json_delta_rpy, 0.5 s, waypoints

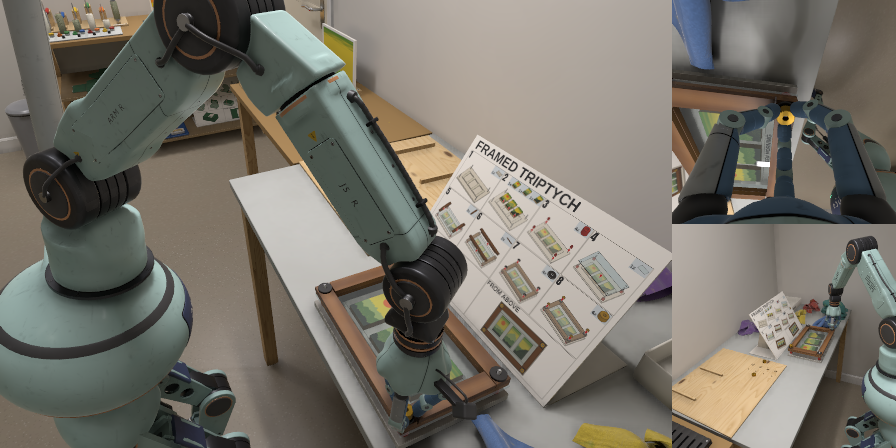R 311 -409 876, 1 0 -100, -92 39 -1, 16, tips 0 -13 146, 15 8 147, -14 9 146. Base. Camera 63 -712 1478, 34 73 -59, 91 -42 -1

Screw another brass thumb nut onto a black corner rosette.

{"arm": {"position": {"x": -0.3, "y": -0.6, "z": 0.2}, "rotation": {"roll": 0.0, "pitch": 0.0, "yaw": -22.3}, "grip": 0.01, "thumb": {"thumb_x": 0.0, "thumb_y": 5.9, "thumb_z": -3.0}, "index": {"index_x": -10.0, "index_y": -3.9, "index_z": -4.9}, "middle": {"middle_x": 8.0, "middle_y": -4.9, "middle_z": -4.0}}, "base": {"forward": 0.1, "left": 0.0, "turn_left": 0.0}}
